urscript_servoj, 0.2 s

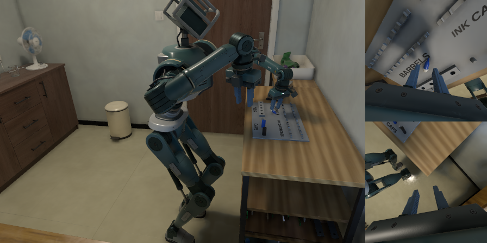R joints 119 75 -87 110 -66 107 -24, 369 -335 1112, 8 15 -99, 91 -42 1, 36. L joints 82 43 -93 92 -96 95 2, 463 246 848, -15 17 -97, -74 -67 0, 32. Torso joints 352. Base. Camera 488 -1220 1486, -33 83 -45, 93 35 -5
servoj([2.0798, 1.3055, -1.5110, 1.9163, -1.1597, 1.8751, -0.4171]) # right
rq_move(171) # right
servoj([1.4329, 0.7505, -1.6152, 1.6126, -1.6716, 1.6636, 0.0407]) # left
rq_move(181) # left
set_torso([0.352])
set_base([0.000, 0.000, 0.0000])

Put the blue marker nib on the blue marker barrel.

servoj([1.4284, 0.7477, -1.6181, 1.6102, -1.6772, 1.6577, 0.0322]) # left
